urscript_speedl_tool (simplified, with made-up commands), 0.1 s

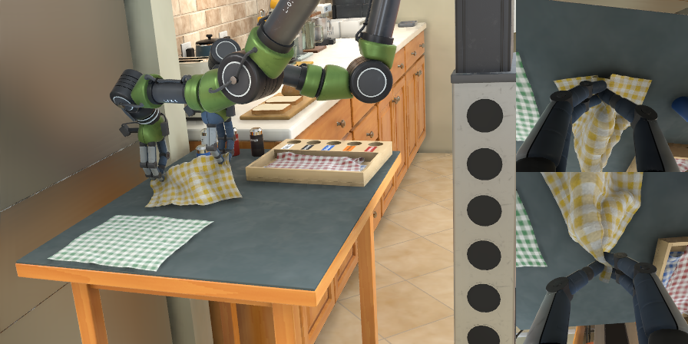R -125 425 1533, 0 100 0, 39 0 92, 0, tips 0 -5 142, 12 6 145, -12 8 145. L -288 471 1591, -1 100 0, 37 0 93, 0, tips 0 4 142, 12 -2 144, -12 -6 145. Base. Camera 525, -3 29 96, 100 9 0

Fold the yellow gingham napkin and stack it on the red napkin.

right: speedl(in_tool([0.000, 0.000, 0.000, 0.00, 0.00, 0.00]), a=5)
right: rq_move(255)
right: set_thumb([0.000, 0.000, 0.000])
right: set_index([0.000, 0.000, 0.000])
right: set_middle([0.000, 0.000, 0.000])
left: speedl(in_tool([0.003, 0.000, -0.021, 0.00, 0.00, 0.00]), a=5)
left: rq_move(255)
left: set_thumb([0.000, 0.000, 0.000])
left: set_index([0.000, 0.000, 0.000])
left: set_middle([0.000, 0.000, 0.000])
set_base([0.000, 0.000, 0.00])
